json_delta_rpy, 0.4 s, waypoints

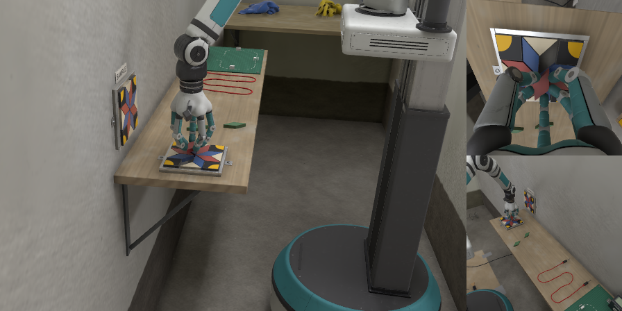R 535 376 51, 0 -1 -100, 69 -72 0, 27, tips 0 -24 146, 23 -7 145, 9 13 146, -14 20 146, -26 -8 146. Base. Camera 238 1623 645, 13 -89 -44, -99 -16 4

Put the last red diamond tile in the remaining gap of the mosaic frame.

{"arm": {"position": {"x": 5.0, "y": 40.8, "z": -9.7}, "rotation": {"roll": 0.2, "pitch": -0.2, "yaw": -6.1}, "grip": 0.07, "thumb": {"thumb_x": 0.0, "thumb_y": 4.0, "thumb_z": -1.8}, "index": {"index_x": -2.3, "index_y": -1.5, "index_z": -0.7}, "middle": {"middle_x": -2.0, "middle_y": -2.0, "middle_z": -1.0}, "ring": {"ring_x": -0.2, "ring_y": -3.2, "ring_z": -0.7}, "little": {"little_x": 5.0, "little_y": 3.0, "little_z": -3.0}}}
